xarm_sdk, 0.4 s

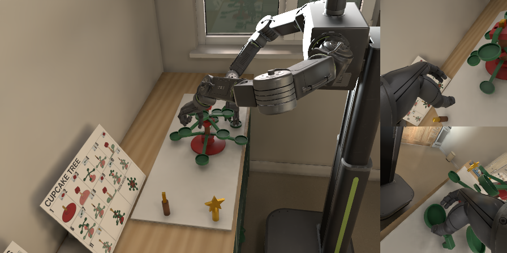R 399 -172 42, 0 0 -100, -16 99 0, 50, tips 13 7 105, 20 71 106, 5 70 106, -8 34 55, -18 33 50. L 509 228 287, 0 0 -100, -95 30 0, 44, tips 13 -12 104, 20 -68 106, 5 -68 106, -8 -33 56, -18 -33 50. Base. Camera 249 1221 991, 22 -79 -57, -97 -21 -8
right.set_servo_cartesian([399.2, -171.6, 41.9, -179.9, -0.2, -171.0])
right.set_gripper_position(529)
right.move_thumb(12.5, 7.5, 104.9)
right.move_index(20.3, 70.9, 105.7)
right.move_middle(5.5, 69.6, 105.7)
right.move_ring(-7.9, 33.6, 54.8)
right.move_little(-18.1, 32.6, 49.6)
left.set_servo_cartesian([509.2, 228.3, 286.5, 179.9, -0.1, -107.3])
left.set_gripper_position(464)
left.move_thumb(12.9, -11.6, 104.5)
left.move_index(19.5, -68.1, 105.8)
left.move_middle(5.4, -68.2, 105.6)
left.move_ring(-8.4, -33.4, 55.7)
left.move_little(-18.1, -32.8, 49.8)
base.move(0.0, 0.0, 0.0)

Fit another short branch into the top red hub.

right.set_servo_cartesian([427.8, -187.4, 64.8, -179.8, -0.1, -196.4])
right.set_gripper_position(402)
right.move_thumb(12.6, 13.1, 104.9)
right.move_index(20.3, 63.3, 105.6)
right.move_middle(5.5, 63.4, 105.7)
right.move_ring(-8.0, 33.6, 55.0)
right.move_little(-17.9, 32.7, 49.8)
left.set_servo_cartesian([538.2, 298.9, 232.4, 180.1, 0.1, -79.5])
left.set_gripper_position(614)
left.move_thumb(12.9, -3.8, 104.4)
left.move_index(19.5, -75.0, 105.7)
left.move_middle(5.4, -74.2, 105.5)
left.move_ring(-8.4, -33.3, 55.7)
left.move_little(-17.9, -32.8, 49.8)
base.move(0.1, 0.0, 0.0)
